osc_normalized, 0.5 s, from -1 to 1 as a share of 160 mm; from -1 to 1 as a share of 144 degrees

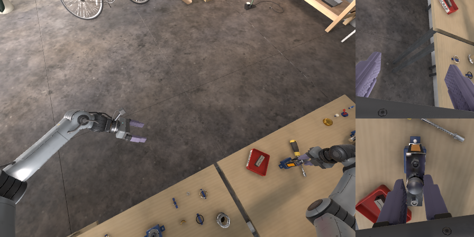R 300 -700 152, 0 0 -100, -81 -58 0, 27. L 462 171 261, -4 -80 -59, -89 -24 38, 94. Base. Camera 219 -2 972, 40 -2 -92, -4 -100 0

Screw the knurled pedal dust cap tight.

[0.002, -0.004, 0.003, -0.001, -0.003, -0.001, 1.00, 0.000, 0.000, 0.000, 0.000, 0.000, 0.000, -1.00, 0.000, 0.000, 0.000]
